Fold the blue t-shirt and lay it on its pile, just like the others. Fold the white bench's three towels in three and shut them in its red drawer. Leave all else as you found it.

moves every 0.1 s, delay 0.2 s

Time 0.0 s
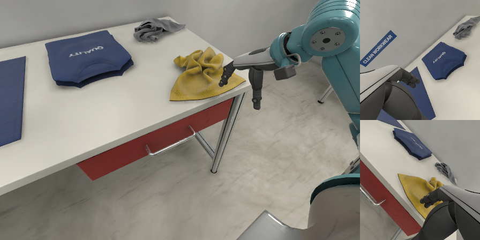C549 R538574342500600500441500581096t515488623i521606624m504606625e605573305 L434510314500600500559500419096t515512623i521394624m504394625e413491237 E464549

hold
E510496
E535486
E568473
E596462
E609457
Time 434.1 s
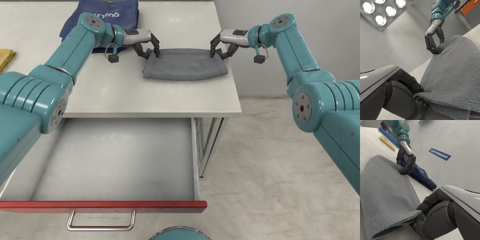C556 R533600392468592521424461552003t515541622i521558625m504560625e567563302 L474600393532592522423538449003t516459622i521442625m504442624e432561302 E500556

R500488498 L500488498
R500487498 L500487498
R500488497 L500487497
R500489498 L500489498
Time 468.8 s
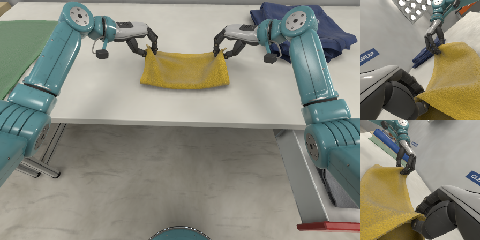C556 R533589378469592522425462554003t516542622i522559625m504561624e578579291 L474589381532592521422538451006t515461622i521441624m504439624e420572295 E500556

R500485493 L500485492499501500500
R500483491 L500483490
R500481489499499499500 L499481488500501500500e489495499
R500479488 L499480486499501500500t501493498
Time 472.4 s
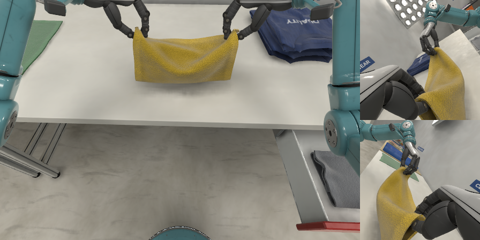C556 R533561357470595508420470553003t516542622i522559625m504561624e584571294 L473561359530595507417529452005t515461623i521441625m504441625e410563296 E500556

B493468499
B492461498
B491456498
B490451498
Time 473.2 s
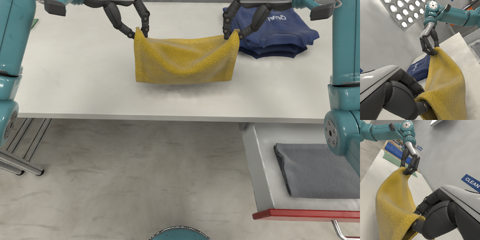C556 R533561357470595508420470553003t516542622i522559625m504561624e584571294 L473561359530595507417529452005t515461623i521441625m504441625e410563296 E500556

B486433497
Lt501490497 B486431497
B486430497
B485431497
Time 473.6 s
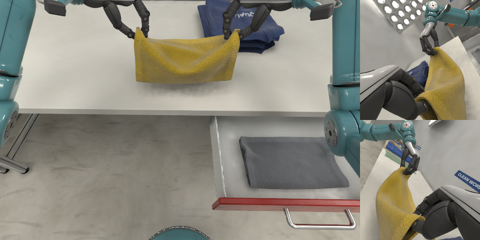C556 R533561358470595508420470553003t516542622i522559625m504561624e584571294 L473561359530595507417529452005t516461623i521441625m504441625e410563296 E500556

Lm501504498 B485432497
Lt501489496i499510497 B486433498
B487434498
B487437497
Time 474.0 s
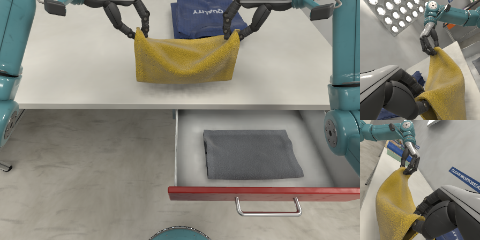C556 R533561358470595508420470553003t516542622i522559625m504561624e584571294 L473561359530595507417529452005t516461623i521441625m504441625e410563296 E500556

B488441497
R500499499500500499500 Lm500504499 B489446498
B490451498
B491456498
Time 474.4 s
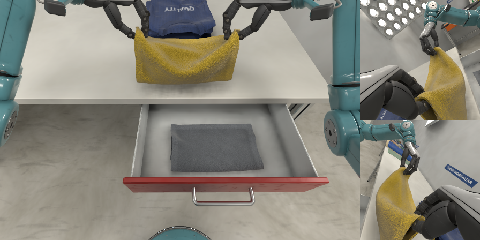C556 R532561358470595508421470553003t516542622i522559625m504561624e584571294 L473561359530595507417529452005t516461623i521441625m505441624e410563296 E500556

Lm500505498 B492462499
R499500501 B493468499
B495475499
B496481499
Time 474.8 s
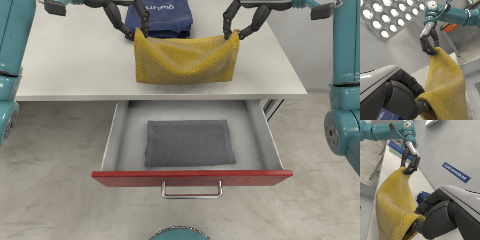C556 R533561357471595508420471553003t516542622i522559625m504561624e584571294 L473561359530595507417529452005t516461623i521442625m505441625e409563296 E500556

B498488499
hold
hold
R499500500
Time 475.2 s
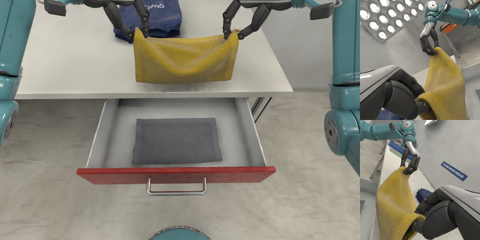C556 R532561358471595508420471553003t516542622i522559625m504561624e584570294 L473561359530595507417529452004t516461623i521442625m504442625e410563296 E500556

hold
hold
hold
hold
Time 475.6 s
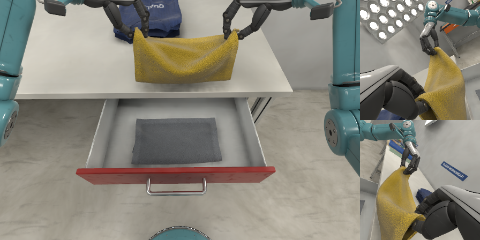C556 R533561357471595508420471553003t516542622i522559625m504561624e584570294 L473561359530595507417529452004t516461623i521442625m504442625e410563296 E500556

hold
hold
hold
hold
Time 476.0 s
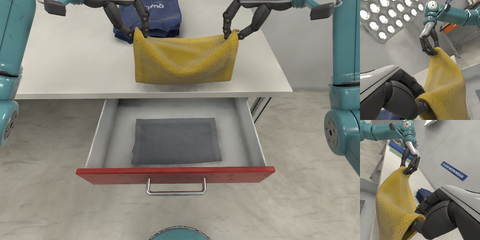C556 R533561357471595508420471553003t516542622i522559625m504561624e584571294 L473561359530595507417529452004t516461623i521442625m504442625e410563296 E500556

hold
hold
hold
hold
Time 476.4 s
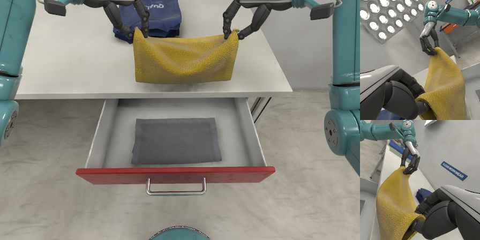C556 R533561357471595508420471553003t516542622i522559625m504561624e584571294 L473561359530595507417529452004t516461623i521442625m504442625e410563296 E500556

R500500497 L500500497
R499500495 L499500494
R499500493500499500500 L499500492
R499500493499499500500 L499500492499500500500
R499500493499499500500 L499500491
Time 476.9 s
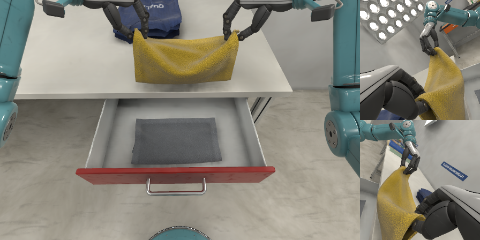C556 R532561356471595508420471553003t516542622i522559625m504561624e584571294 L473561357530595507417529452004t516461623i521442625m504442625e409564295 E500556

R499499492 L499500490
R499499490499499500500 L498500489
R499500490499499500500 L498500489499500500500
R498501489499498500500 L498501488
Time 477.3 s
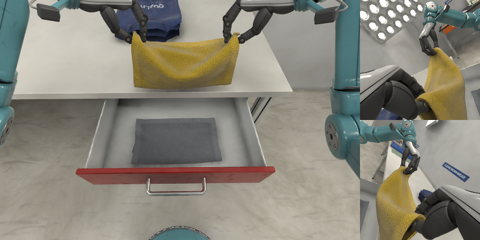C556 R532561353471595507420471552003t516542622i522559625m504561624e585572293 L472561353530595506417529452004t516461623i521442625m504442625e407565294 E500556

R498501488 L499501487
R498500487499499500500 L499500485499500500500
R498500486499499500500 L498500484
R498500484499498499500 L497500483498500501500
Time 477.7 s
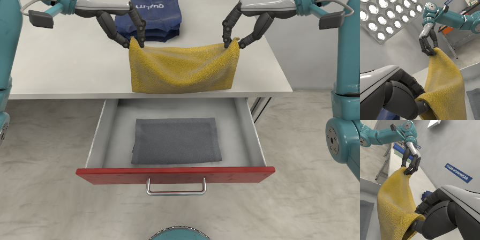C556 R531561347471595505418472551003t516542622i522559625m504561624e586574291 L472561347530595505417528451004t516461623i521442625m504442625e404567291 E500556

R498500483499498499500 L498501482
R498501482499498500500 L498501481
R498501482498498500500 L497502480499500500500
R497501480498497500500t500509497 L497502479498501500500
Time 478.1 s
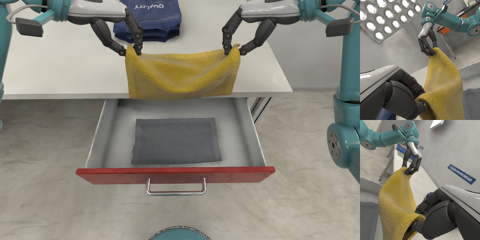C556 R530561341472596504417473549003t516542622i522559625m504561624e587576290 L471561341529596504417527451004t516461623i521442625m504442625e401568289 E500556

R496503479497497499500 L496503478497502500500
R496506477497498499500e507505493 L496505476496502501500
R495508476497498499500i499491497m500497499e513503490 L496508475496502501500
R495511475496497499500 L496511475496503501500
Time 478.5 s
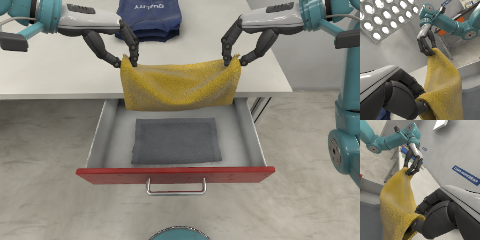C556 R529562332472596500415475547003t516542622i522559625m504561624e588578287 L469563331529596501417525451004t516461623i521442625m504442625e398571284 E500556

R495514475496497499500 L496514476496503501500
R496517477496497499500 L496517478496503501500
R497517480496497499500 L497518480496503501500
R498518483496497499500 L498518483497503501500
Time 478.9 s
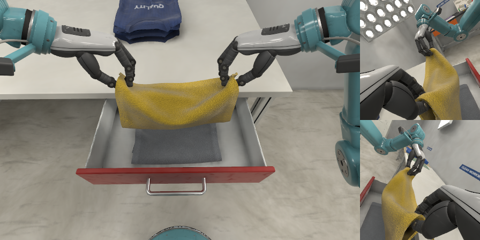C556 R527569320474596493413480545003t516542622i521559625m504560624e592582281 L467569320527596494414521453004t516461623i521442625m504442625e392574277 E500556

R499519486496498499500 L499519486497502501500
R499521489497498499500 L500521488497502501500
R500523490498498499500t500510496 L500523490497502502500t501488496
R500525492498498499500 L500524492498502502500
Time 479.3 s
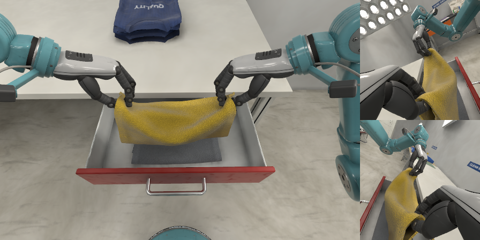C556 R526577314476596488411483543003t516542622i521559625m504560624e594587276 L467577313525596489412518455004t516461623i521442625m504442624e390578271 E500556

R500525493498498499500 L501524494498502501500
R500524496498498499500 L500524496498502501500
R500522498 L500523498i500510497
R500521499 L500521499
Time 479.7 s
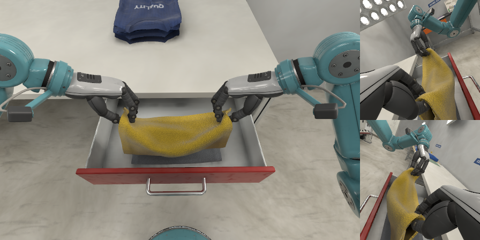C556 R526586311477596484410485541003t516542622i521559625m504560624e595590271 L467586310523596485411515457004t516461623i521442625m504442624e389581267 E500556

R501519500 L500519500
R501518500 L499518500i499510496
R500517500 L499516500
R500515500e497507492 L500515500
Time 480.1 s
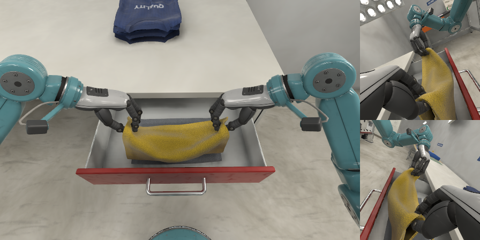C556 R527595311477596484410486541003t516542622i521559625m504560624e595593266 L467595310523596485411514457005t516462624i522442625m504442624e389584263 E500556

R500514500 L500514500t501487495
R500512500 L500513500
R500511501 L500511501
R501510502 L500510501
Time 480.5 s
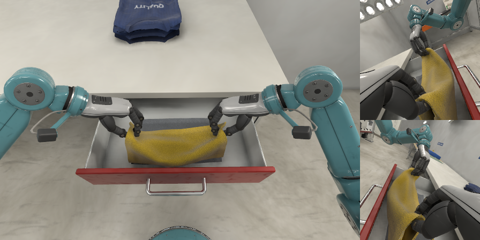C556 R527601310477596484410486540003t516542622i521559625m504560624e595596262 L467601310523596484411514457004t516462623i521442625m504442624e389586260 E500556

R501510502 L500509502
R500509501 L500508502
R500508501 L500508502
R500507502 L500507501
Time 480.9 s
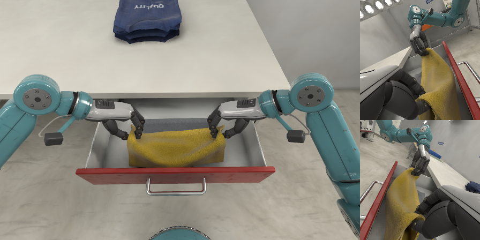C556 R527606311478596484410486540003t516542622i521559625m504560624e595597260 L467605310523596485411514457004t516462623i521442625m504442624e390587259 E500556

R500506502 L500506501
L500504501
R500501500
hold
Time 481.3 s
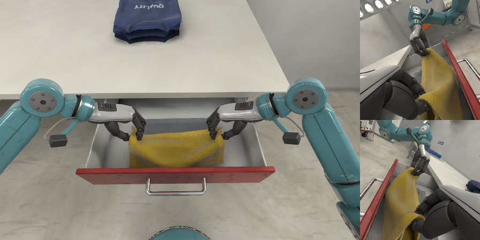C556 R527608312477596484410486540003t516542622i521559625m504560624e595598259 L467608311523596485411514457004t516462623i521442625m504442624e390588258 E500556

hold
hold
hold
L499500500
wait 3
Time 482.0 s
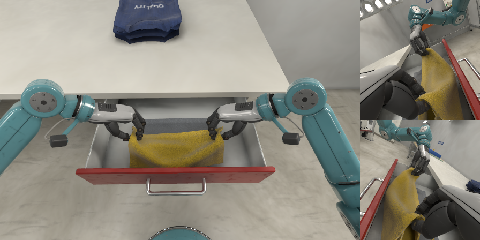C556 R527608312477596484410486540003t516542622i521559625m504560624e594598258 L466608311523596485411514457004t516462623i521442625m504442624e390588258 E500556

hold
R500501500 L500501500
R500503500 L500503500
R500505499 L500504499
R500505499 L500504499
R500505500 L500505500
R500505500 L500506500
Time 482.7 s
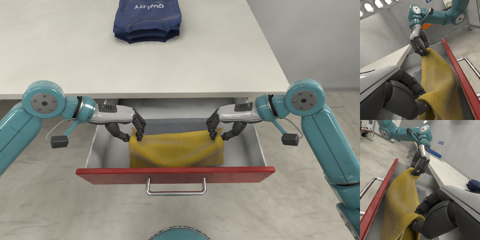C556 R527610311477596484410486540003t516542622i521559625m504560624e594598258 L466610311523596484411514457004t516462623i521442625m504442624e390588257 E500556

R500505500 L500506500
R500506500 L500506500
R500506501 L500506501
R500506502501500500500 L500506502501500500500
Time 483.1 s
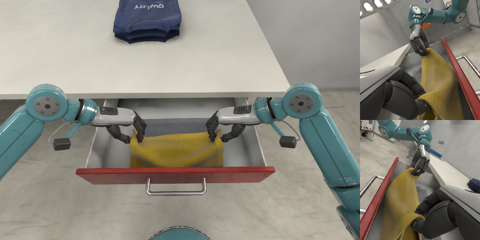C556 R527612311477596484410486541003t516542622i521559625m504560624e594598257 L466612311523596484411514457004t516462623i521442625m504442624e390589256 E500556

R500507505502500500500 L499506505502500500500
R501507507502500500500 L499506507502500500500
R501506509502500499500 L499506509503500500500
R500506510503500499500 L500506510503500500500
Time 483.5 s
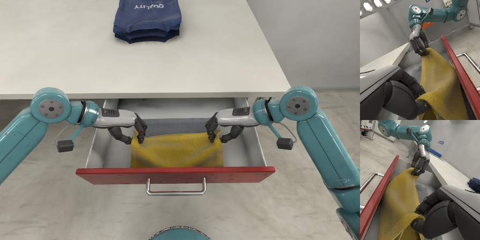C556 R527615313477596485410485540003t516542622i521559625m504560624e594599256 L466615312523596486411515457004t516462623i521442625m504442624e391589256 E500556

R500505510505500500500 L500506511504500501500
R500505511505501500500 L499505511505499501500
R501505511505501499500 L499504511505499501500
R500504512505500499500 L500505511505500501500
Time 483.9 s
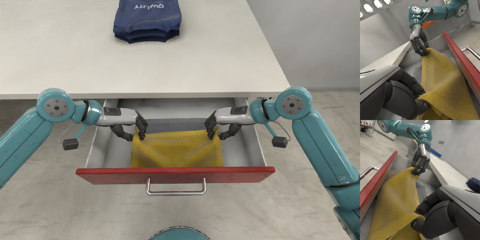C556 R527617317478597491410483539003t516542622i521559625m504560624e593599257 L466618317522597491411516458004t516461623i521442625m504442624e392590257 E500556

R500504512505500499500 L500505512505500501500
R500505512506501499500 L500505512505499500500
R500506510506501500500 L499505511506499500500
R500506510505501500500 L499506510505499500500
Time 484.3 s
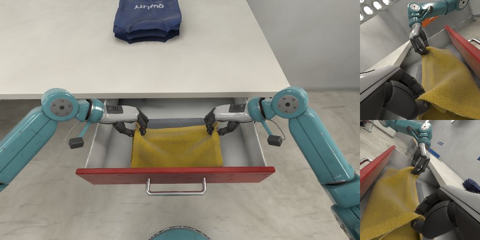C556 R527619322479598497410482539003t516542622i521559625m504560624e592599258 L466619321521598497411518459004t516461623i521442625m504442624e393591258 E500556

R501506509504501500500 L500506509505500500500
R500506509505500500500 L500507509505500500500
R500506508505500500500 L500506508504499500500
R500506508504500500500 L500505507504499500500
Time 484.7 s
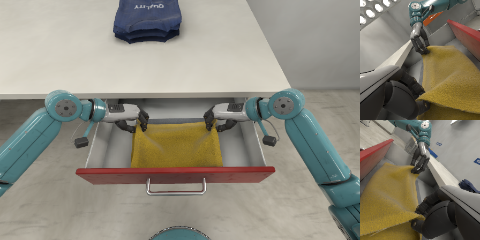C556 R527622327479598504410479539002t516542622i521559625m504560624e591600258 L466622326521598505411521459004t516461623i521442625m504442625e395592258 E500556

R500506507503501500500 L500505507504500500500
R500505506503501500500 L499505506504500500500
R500505505503500500500 L499505506503500500500
R500504505503500500500 L500505505503499501500
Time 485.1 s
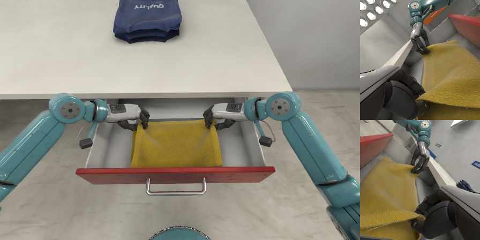C556 R527624330479597510410477538002t516542622i521559625m504560624e590600257 L466624329521597511411524460004t516461623i521442625m504442625e396593257 E500556

R500504504503500500500 L500504504
R501503503 L500503503502500500500
R501503503502500500500 L500503503
R500503503 L500503503502500500500
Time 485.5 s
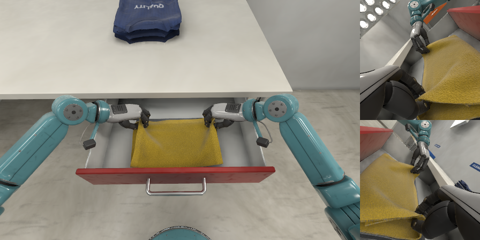C556 R527626332479597514410475537002t516542622i521559625m504560624e590601257 L465626332520597515412525460004t516461623i521442625m504442625e397594257 E500556

R500503503502500500500 L500502503
R500502502 L500502502502500500500
R500501501
hold
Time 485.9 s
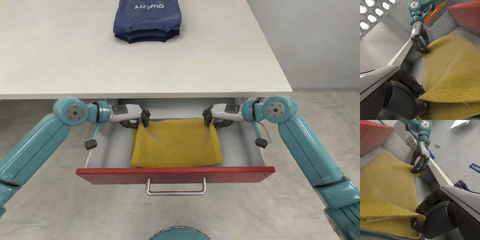C556 R527627334479596517410474536002t516542622i521559625m504560624e590601257 L465627333520596517411526461004t516461623i521442625m504442625e397594257 E500556

hold
R502500500t500508497i499492497 L498500500t500489497i499509497m500504499
R504500499t500501500i499497499m499500500 L496500499t500496498i500504498m500501499
R505500499t499490501i500504500m500504501 L495500499t499507501i500496500m500495501
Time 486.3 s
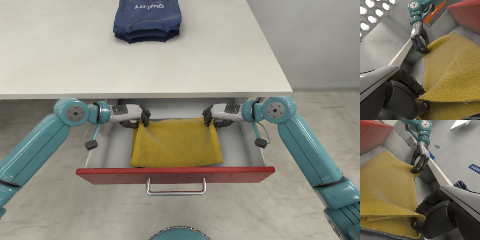C556 R527628334479596517410474536002t516542622i521559625m504560624e589601257 L465628333520596518411526462004t516461623i521442625m504442625e397594257 E500556

R505500499t499490502m500502501 L495500499t499506501i500498500m500497500
R504500499t499485502i500509501m500507501 L495500499t499512501i500492500m500492500
R504499498t500493501i500504501m500502501 L496500498t499506501i500496500m500498500
R504499498t500492500i500507500m500506500 L496500498t500508500i500492500m500494500
